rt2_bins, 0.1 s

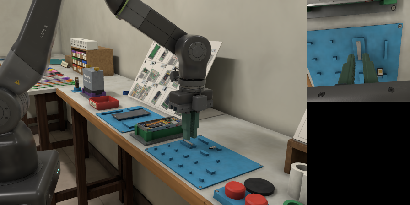R 545 -47 36, 0 0 -100, 92 40 0, 13. Camera 340 -779 333, 14 95 -27, 99 -14 0

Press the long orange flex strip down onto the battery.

0 117 144 134 127 129 132 133
